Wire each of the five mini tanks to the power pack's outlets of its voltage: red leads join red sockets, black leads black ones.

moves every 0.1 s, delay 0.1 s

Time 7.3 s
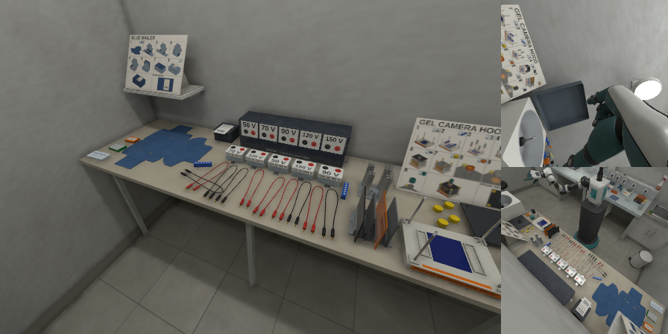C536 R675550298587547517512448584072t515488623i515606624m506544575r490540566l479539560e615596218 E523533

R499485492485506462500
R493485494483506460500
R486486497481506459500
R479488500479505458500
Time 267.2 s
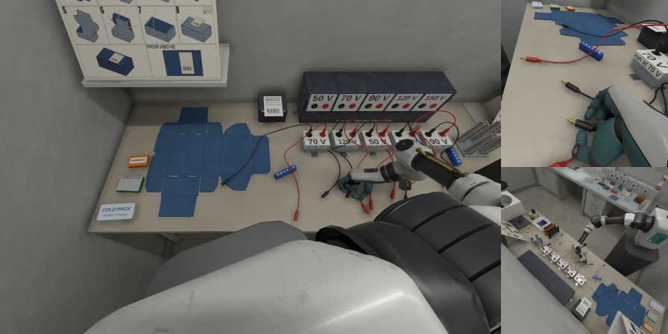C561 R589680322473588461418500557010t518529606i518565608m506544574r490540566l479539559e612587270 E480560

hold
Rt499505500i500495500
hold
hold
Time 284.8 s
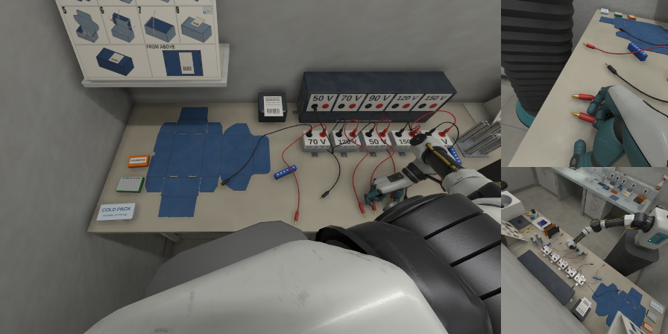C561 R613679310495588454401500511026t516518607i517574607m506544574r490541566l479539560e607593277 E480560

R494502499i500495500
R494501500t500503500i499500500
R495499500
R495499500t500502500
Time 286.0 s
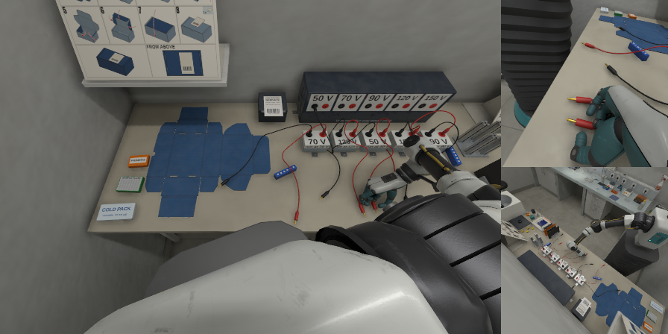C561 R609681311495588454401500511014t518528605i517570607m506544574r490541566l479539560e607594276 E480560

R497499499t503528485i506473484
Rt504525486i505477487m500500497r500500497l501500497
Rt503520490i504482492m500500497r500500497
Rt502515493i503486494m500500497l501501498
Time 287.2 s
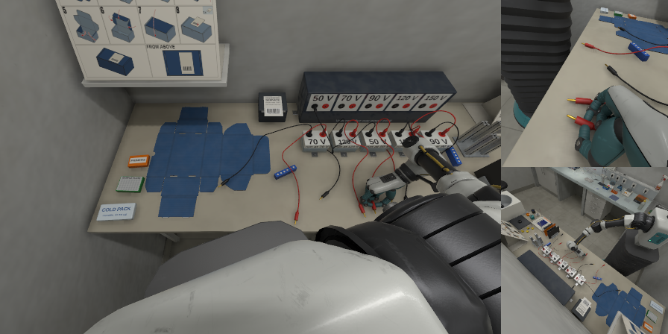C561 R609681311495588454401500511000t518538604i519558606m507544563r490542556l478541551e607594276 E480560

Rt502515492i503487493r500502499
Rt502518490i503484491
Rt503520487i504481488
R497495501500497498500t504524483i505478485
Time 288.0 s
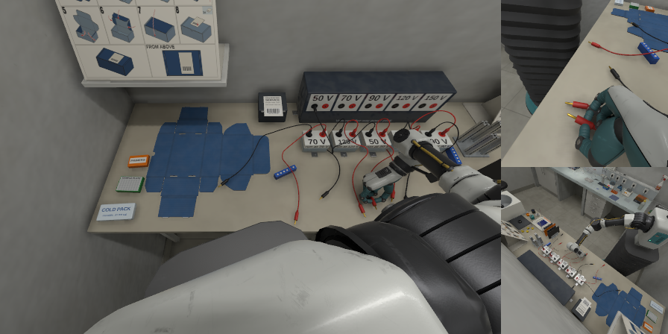C561 R607675314512587453401512497000t518539604i519558606m507545562r490543555l478542551e609591275 E480560

R473468505502486477500t502513493i503486493m500501498
R471469505504489475500t502511493i502488493m500499500
R469469508510498471500t502512493m500499501r500500501l500499501
R466469510517507467500
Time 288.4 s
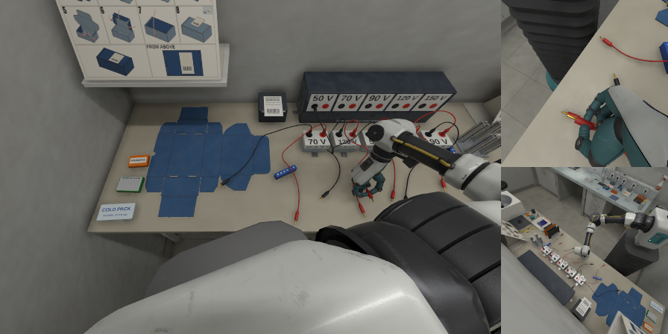C561 R598662317551578462414548483000t518539605i518558606m507545561r490544554l478543549e615579274 E480560

R469472515523520469500m500500501
R477478519526531474500t502515491i503485491m500500501l501500501
R486483523528539479500t503518488i504483489
R490487524528542484500t503521486i504480487
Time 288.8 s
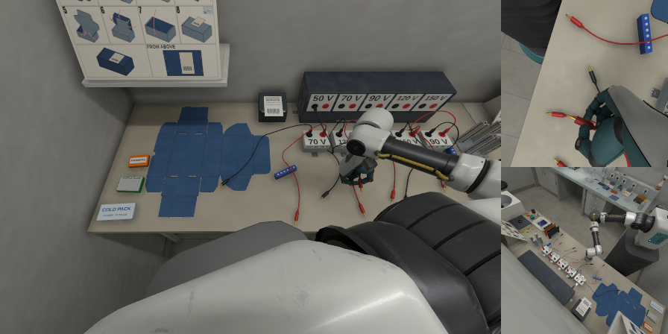C561 R590653324565567465439574529000t518539605i519558606m506545562r490544555l478542550e616577274 E480560

R492488526528543488500t504523483i505478484
R493489527528544492500t505525481i506476482
R493491527527545496500t505527479i506476480
R493492527527545499500i506476481
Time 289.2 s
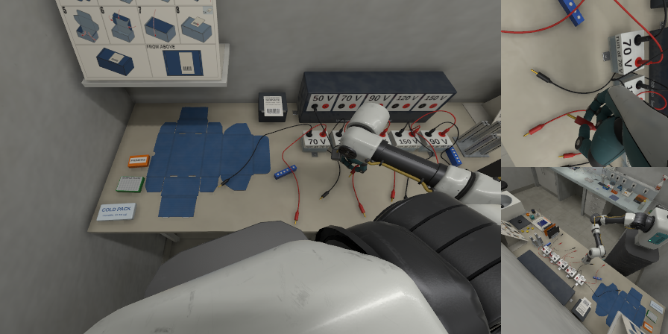C561 R587650332553573457473563573000t518539604i519558606m506545562r490544555l478542551e614584271 E480560

R492492529527546501500t504526480
R492492531528545503500
R492492533528544506500
R492492534528544507500
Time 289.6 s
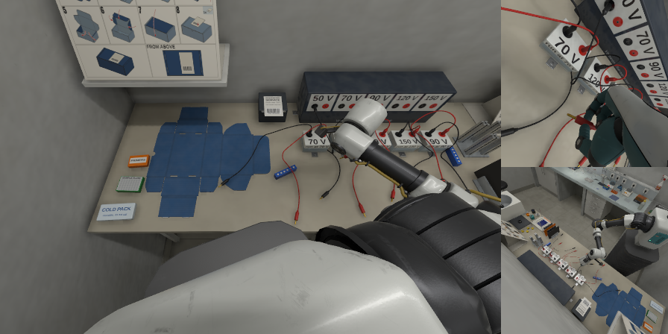C561 R583648345522591465529529591000t518540604i519558606m506545562r490544555l478542551e605599269 E480560

R493492536528544509500
R494492538528544510500
R496493540527544511500
R497496542526545512500
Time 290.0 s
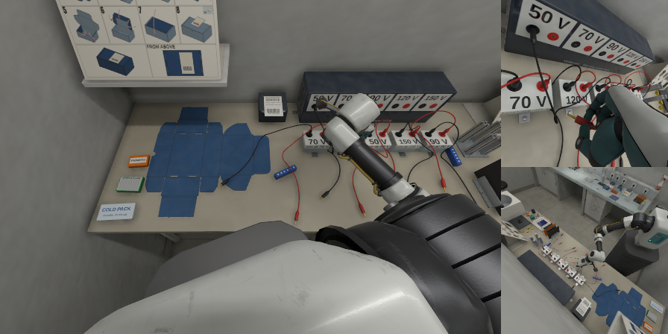C561 R581646358500599490569508572000t518540604i519558606m506545562r490544555l478542551e596608271 E480560

R496500543525545512500
R494503544523545511500
R490505541519541510500
R487506535515534508500
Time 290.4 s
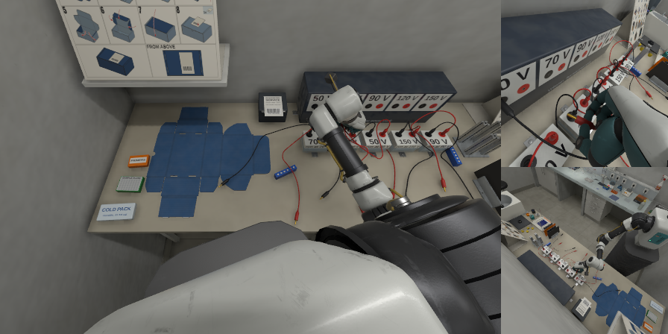C561 R579646376489596524597506524000t518540604i519558606m506545562r490544555l478542551e579618279 E480560

R490504522510521505500
R494501509t504523483i505477483
R499499501501502501500t503520487i504480486m500501498r499500499l500501499
Rt503516490i504484489r499501498
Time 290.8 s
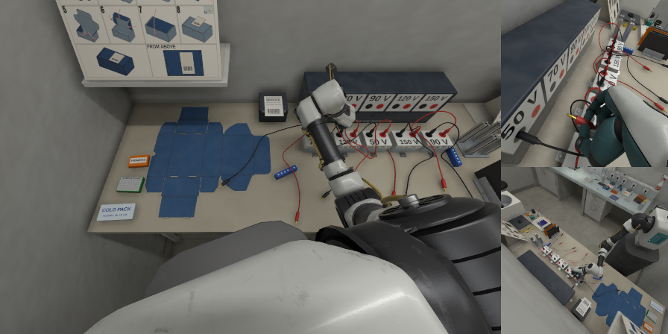C561 R576648384490592538599510500000t518539605i519558606m506545562r490544555l478542550e565621288 E480560

R500498498500500500500t502512493i502487492
Rt502511494i502488493m500500501r500499500
R499498499
hold
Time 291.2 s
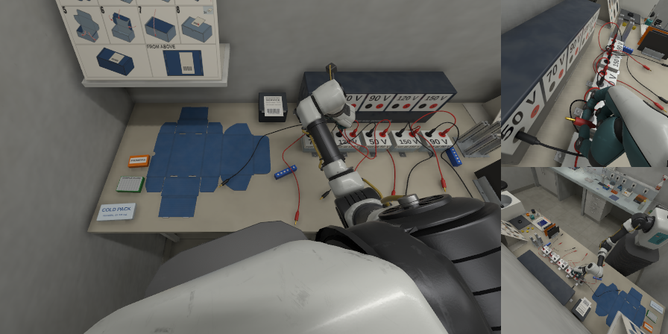C561 R576648384490592538599511500000t517539605i525557606m506546561r490543554l478543550e565621288 E480560

Rt503512493m500499501r500500501l501499501
hold
hold
R499509513500506500500
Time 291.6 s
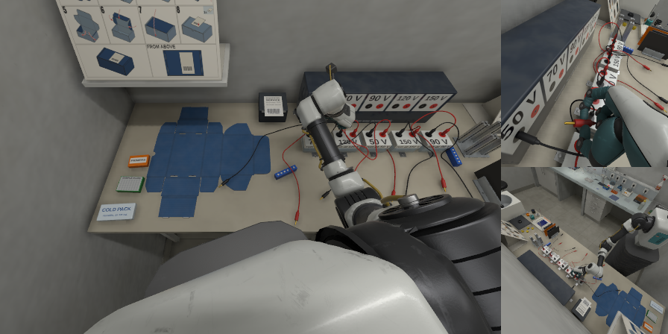C561 R576648384490592538599511500000t517539605i525557606m506545562r490543555l478542550e565621288 E480560

R498520526500511499500t505512493i496488492
R496524534500512499500
R495519531500509499500t506516491i499485490
R497509520t505519488i503483489
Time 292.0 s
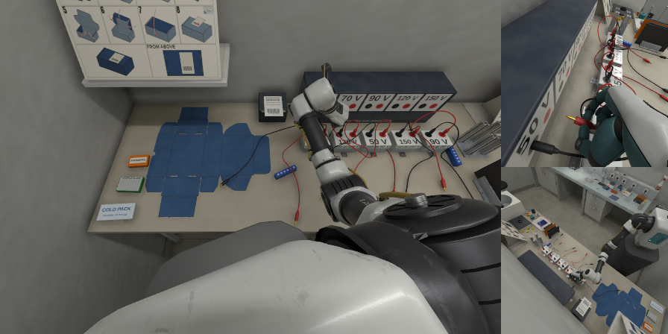C561 R576656394496592538599510487000t519538605i519558606m507545562r490543556l478542550e554617298 E480560

Rt504522485i505482487
R500498499t503524483i505479485
Rt502520487i504482488
Rt501516491i503485491m500501499r500501499l500501499
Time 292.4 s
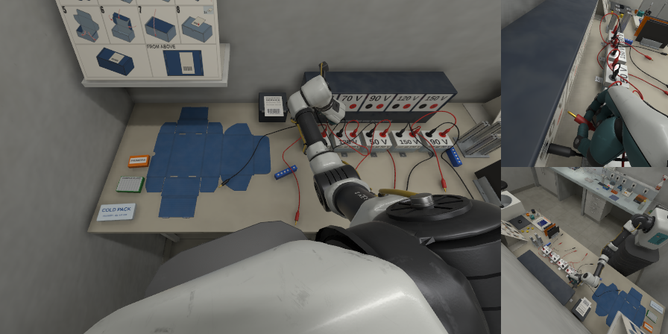C561 R576657397497592538598510486000t521539605i519558606m506545562r490543556l478542550e552616301 E480560

Rt501512494i502489494
hold
R500499500m500500501l500499501
hold
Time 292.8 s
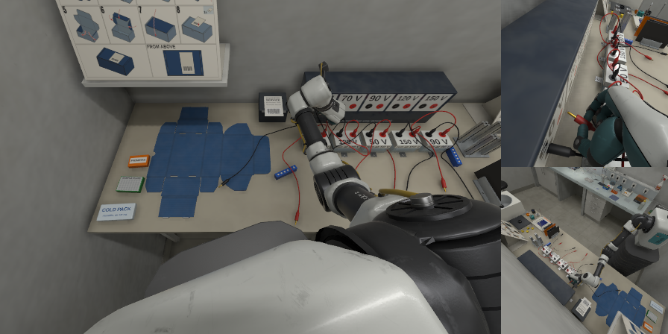C561 R576657397497592538598510486000t520538605i519558606m506546561r490544555l478543550e553616301 E480560

Rm500499501r500499501
hold
hold
R500498500497483500500
R501498502495469500500
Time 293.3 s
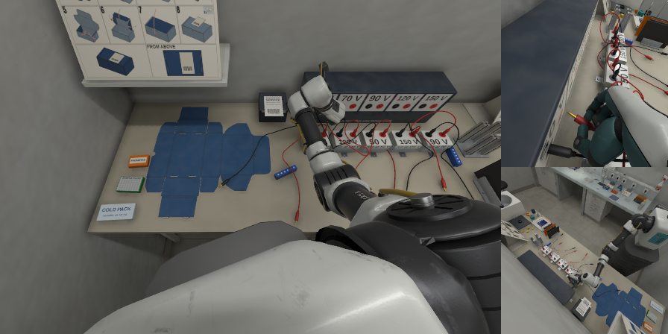C561 R576657397494593537599510490000t520538605i519558606m506545562r490543556l477542551e553616300 E480560

R502497503495471500500
R501497504l501500500
R499497505
R498498505t501512493
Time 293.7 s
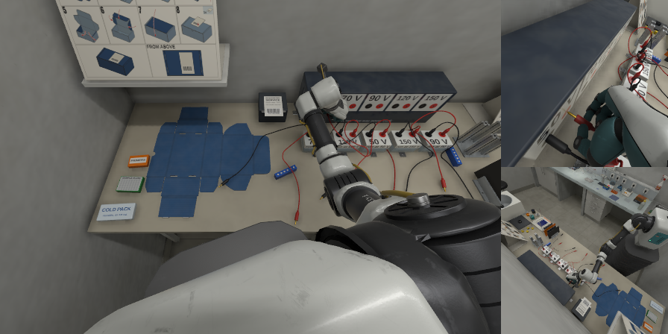C561 R576657398486594530598510515000t520538605i519558606m506545562r490543556l478542551e558617298 E480560

hold
Rt502515491i503485491
Rt503518488i504483489
Rt503521485i505480486
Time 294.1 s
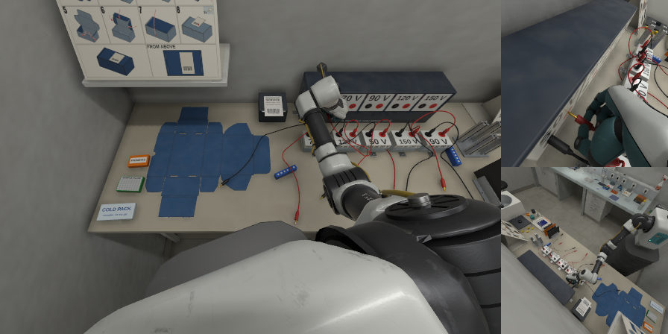C561 R576657399486594530598510515000t519539605i519558606m506545562r490543556l478542551e558616300 E480560

Rt503523483i505478484
R498498501t504526480i506475481
R498498498i506475480
R499498495t504526481
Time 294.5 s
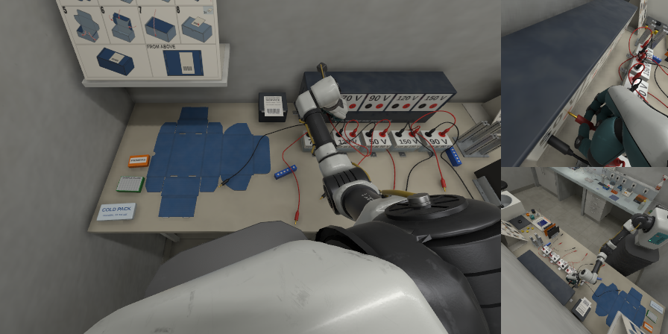C561 R576657399486594531598510515000t519540604i519559606m506545562r490543556l478542551e558616299 E480560

R499498492
R500498492t503523484i506477483
Rt502519487i504480486m500501498r500501498l500501499
Rt502515491i504483490l500501498
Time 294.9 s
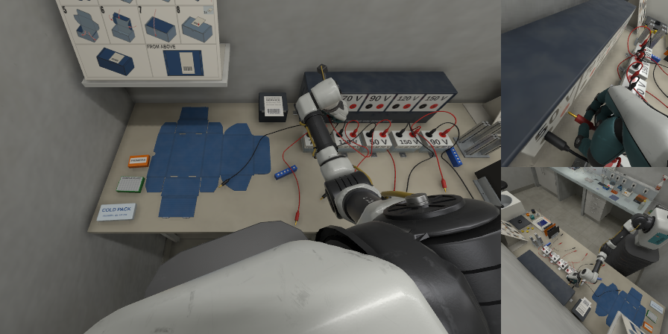C561 R576657397486594531598510515000t520540604i519559606m506545562r490543555l478542550e559617297 E480560

Rt501511494i503486492l500501499
Ri503487493
Rm500500501r500500501l501499501
hold
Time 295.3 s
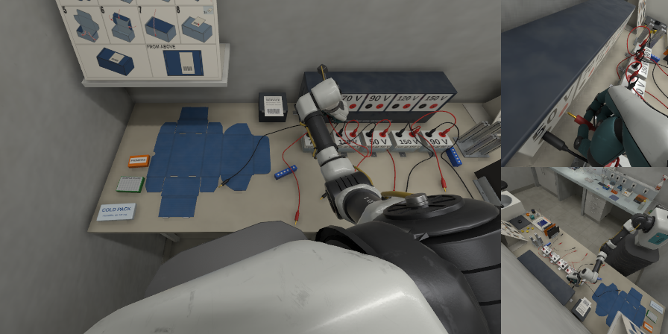C561 R576657396486594531598510515000t520538605i518558606m506546561r490544555l478542550e559617297 E480560

hold
R500498498
hold
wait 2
R499497501503500500500
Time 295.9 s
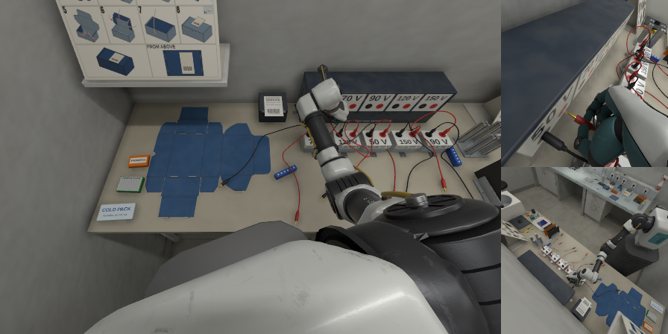C561 R576657396486594531598510515000t520538605i519558606m506546562r490544555l478542550e559618297 E480560

R498497503505500501500
R498498504
R499498504
R499498504
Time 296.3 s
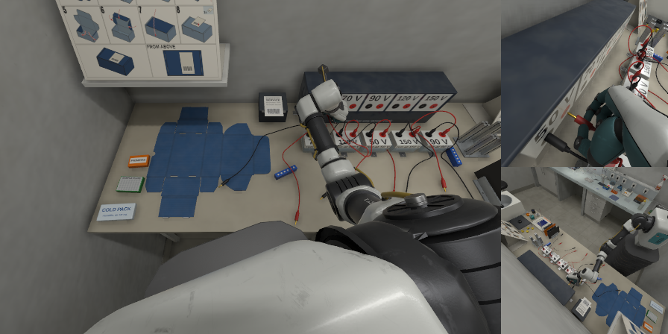C561 R576657398485593534598510516000t520538605i519558606m506546562r490544555l478542550e560618296 E480560

R499498505
hold
Rt501514492i503486491m500499501l500500501
Rt502517490i504483489
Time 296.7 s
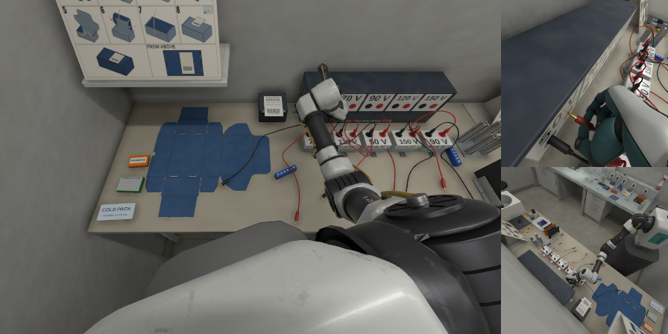C561 R576657399485593534598510515000t519538605i519558606m506546562r490544555l478542550e559617298 E480560

Rt502520487i504481487
Rt503522484i505479484
R499497500t504526481i506476481
R499498496t505527480i506475479
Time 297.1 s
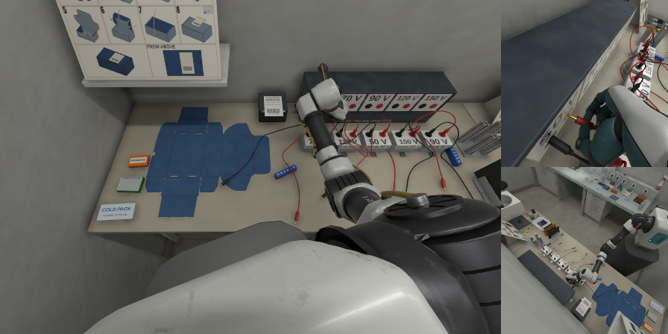C561 R576657399485593535598510515000t518539604i519558606m506545562r490544555l478542551e559617298 E480560

R499498493
R500499490t505524482i506475481
R500498492t504521486i505478484m500501499l500501499
Rt504517489i504481487m500501498r499501498l500501498
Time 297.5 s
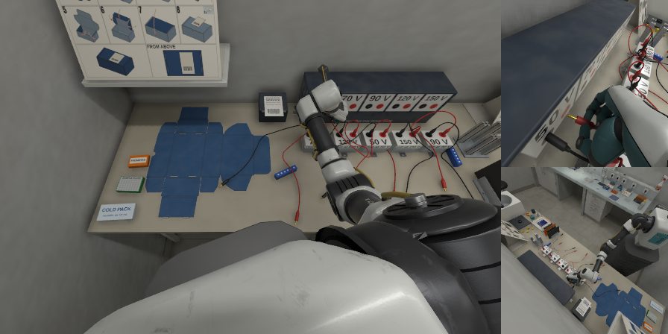C561 R576657397485593535598510516000t518540605i519558606m506545562r490544555l478542551e560618296 E480560

Rt503514493i503485491
R499498499t502511494i502487492r500500499
Rm500500501r500500501l501500501
hold
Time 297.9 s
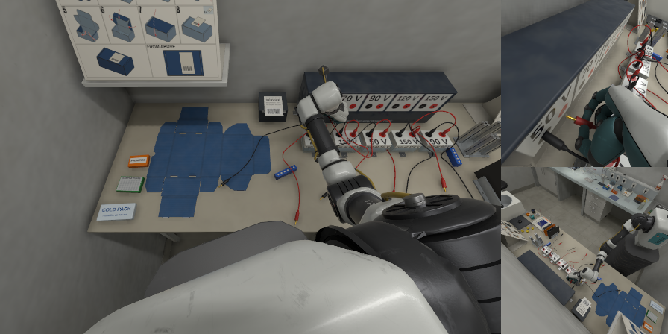C561 R576657397485593535598510516000t517539605i524558606m506546561r490544554l478543549e560618295 E480560

hold
hold
R499498499500503500500t504512493i496488492m500499501r500499500l500499501
R498499501499521500500
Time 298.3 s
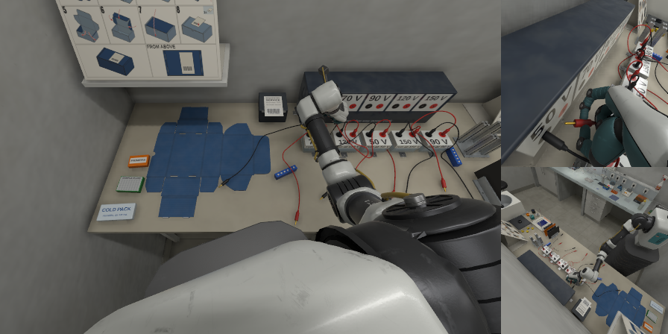C561 R576657397485593535598510515000t517539605i524558606m506546562r490544555l478542550e560618295 E480560

R497499502499538500500
R496498504499534499500t505515491i501486491
R497498505t505518489i503484490
R500498505i503484490l501500500
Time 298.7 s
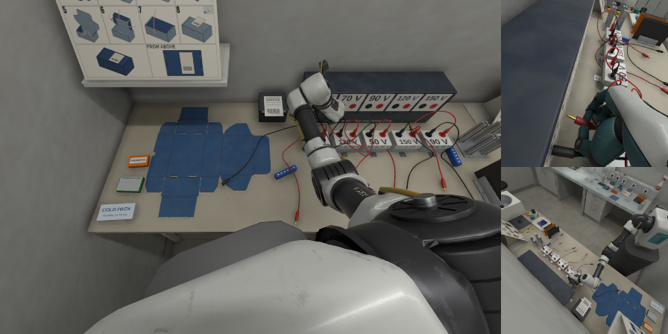C561 R576657398499593536597510478000t519538606i519558606m507545563r490543555l478542551e550614305 E480560

R501498504t502513492i502488493m500500499
R500498502t501513493
Ri500487492
Rt503516491i496485490m500500501
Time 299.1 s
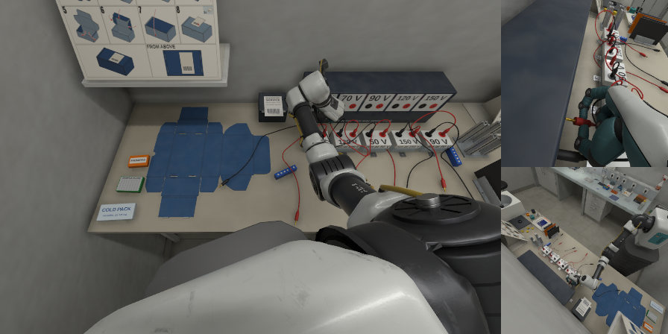C561 R576657400499593536597510478000t517539605i526557606m507545562r490543555l478542551e549612307 E480560

Ri496485489
Rt506514492i500486491
Rt505517489i503484490
Rt505520487i504482488
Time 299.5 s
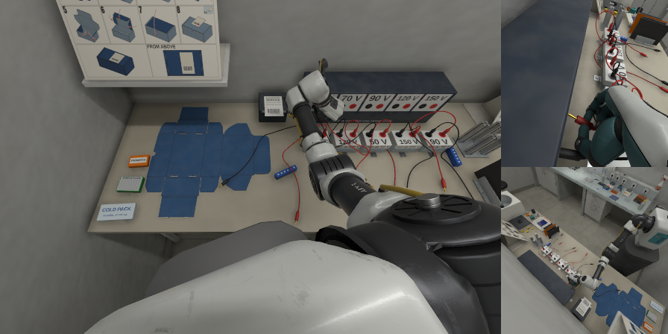C561 R576657400499593536597510478000t520538605i519558606m506545563r490543555l478542551e549613307 E480560

Rt503518489i504484490m500500499
Rt502513493i503488493r500501499l500500499
Rt501512493
R499497496r499500500
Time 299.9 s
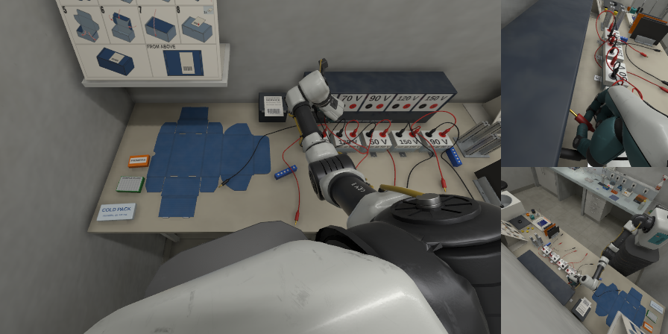C561 R576657400499593536597510478000t521538606i519558606m507545562r490544555l478542550e549612306 E480560

R499498493
R500498491
R500499490
R500498493
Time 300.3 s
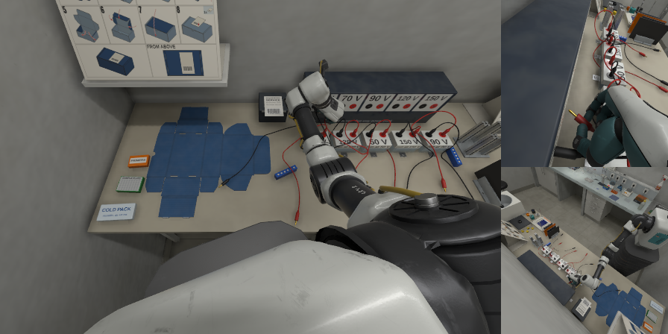C561 R576657397499593536597510478000t521538606i519558606m507545562r489543555l478542550e550614305 E480560

hold
hold
hold
R500497500497493500500
R501497500494485500500
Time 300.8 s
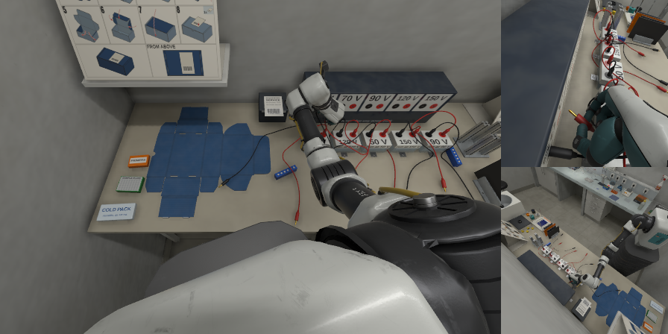C561 R576657396499593536597510479000t521538606i519558606m507545562r489543555l478542550e551615303 E480560

R501497500492479500500t500513492m500500501r501500500l501500501
R501498501491477500500
R501498501491477501500
R501498501492479501500
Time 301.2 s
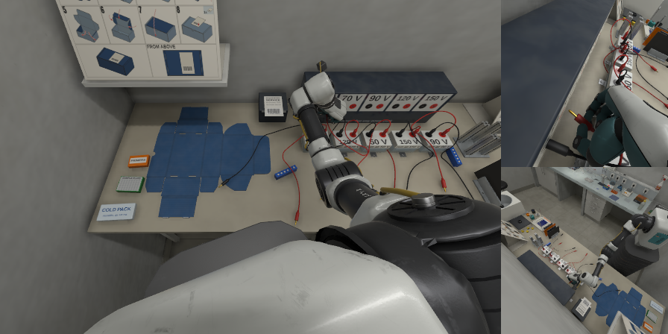C561 R576657397491596526600509500000t521538606i519558606m507545563r490543555l478542550e554615303 E480560

R500498502495486500500
R499498502
R499497504
R499498504
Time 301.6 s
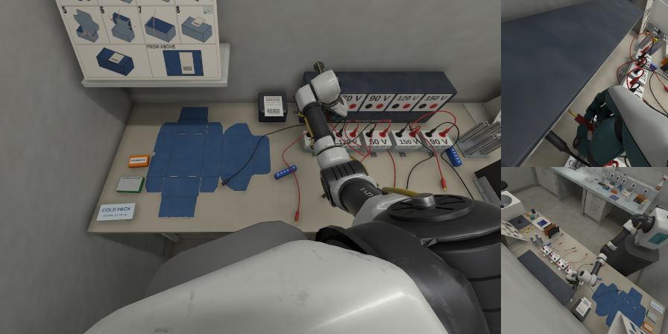C561 R576657398487598516598510519000t521538606i519558606m506545563r490543555l478542551e556614303 E480560

R499498503
hold
Rt499513492
hold
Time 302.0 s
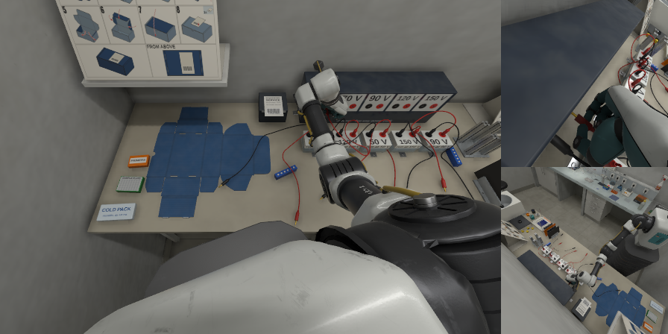C561 R576657399487598517598510519000t521538606i519558606m506545563r490543555l478542551e555613304 E480560

hold
R499498504500502500500t500514491i503486492
R499497508499504500500t501517489i504483490
R498496511499505500500t501520486i504481487
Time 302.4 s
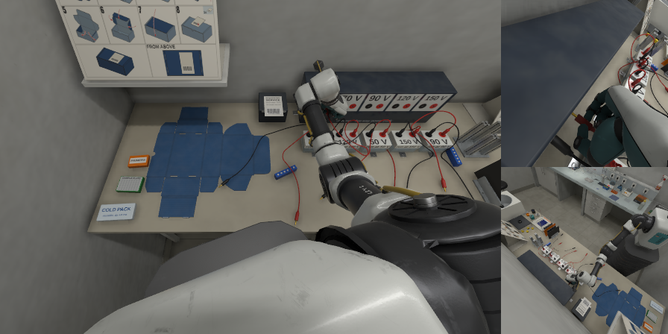C561 R576657400487598517598510518000t520538605i519558606m506545563r490543555l478542551e554612307 E480560

R498496511500506500500t502523484i505479485
R498496510500509500500t503525481i506477482
R498496510500510500500t504527479i506475480
R499496508500501500500
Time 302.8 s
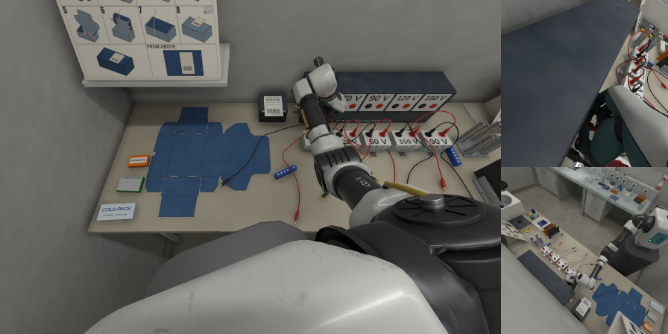C561 R576657403488598516599511508000t518539605i519558606m506545563r490543555l478542551e550607313 E480560

R500496508502490499500
R500497508501494500500
R499498508500505500500
R499497507500506500500
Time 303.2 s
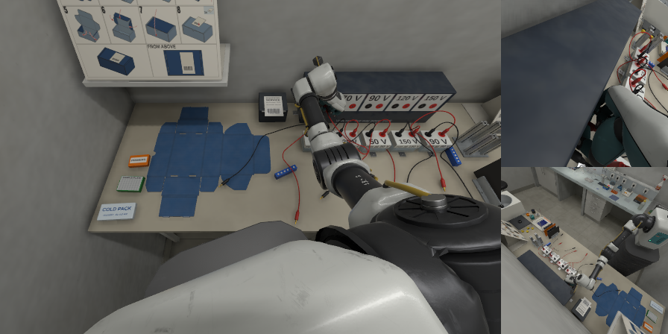C561 R576657404488598516599510511000t517540605i519559606m506545563r490543555l478542551e550607314 E480560

R500497506501499500500
R500497506501495500500
hold
hold
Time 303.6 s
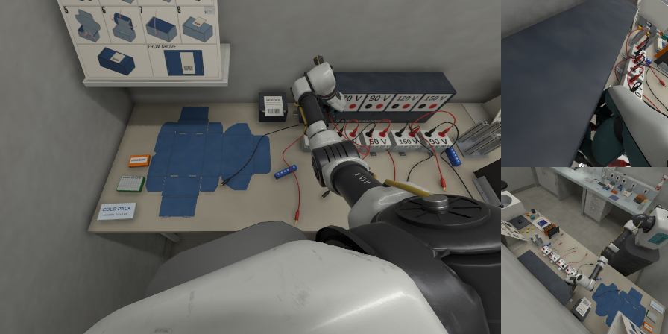C561 R577657404488598517599510509000t516540605i519559606m506545563r490543555l478542551e551607313 E480560

R500497502501494500500t505521485i505479487
R500497498501490500500t501508496i501492497
R500498498501490500500t500499500i500501500
R499497498t499497500i500503500
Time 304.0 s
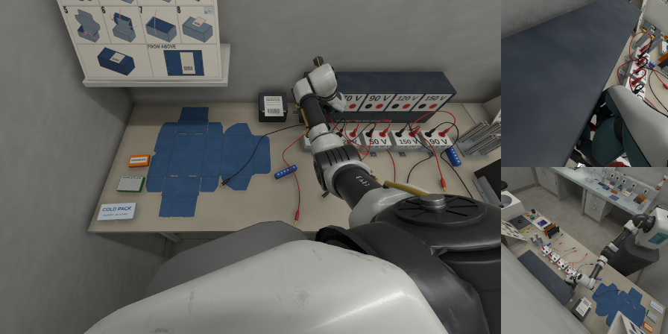C561 R577657403487598517598510515000t517539605i518559607m506545563r490543555l478542551e552609310 E480560

R500489495t499496501i500503499
R501480489
R502473478t500499499
R501473471t501497500i500500501m500499505r500498504l500498504
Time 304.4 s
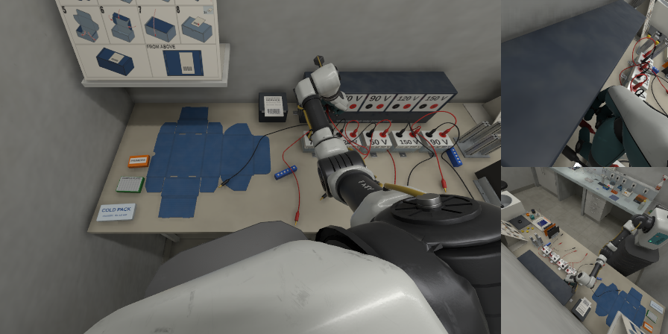C561 R577654401487598517598510519004t516535606i518562606m506545563r490543555l478542551e555611307 E480560

R501481476t501497500i500501501m500499506r500499503l500499503
Rt501497501m500500506r500498506l501498505
Ri499501501m500500506l501499503
Rt500499500m500500505
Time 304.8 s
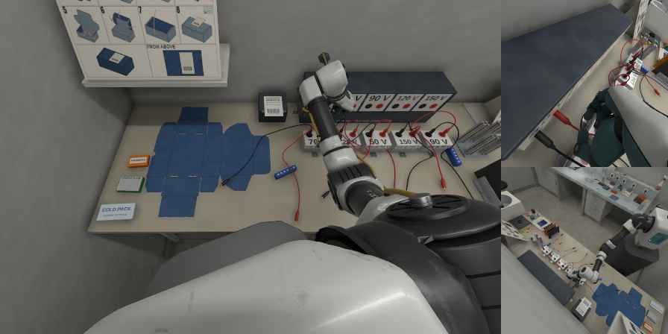C561 R577647394487598517598510519007t517532606i518563607m506544569r490541559l478540554e560614301 E480560

Rt500499500r500500502l500500502
Rr500500502
R499495498501499499500t500498500i500501500m500500501r500500502l500500502
R498483493505497498500r500500502
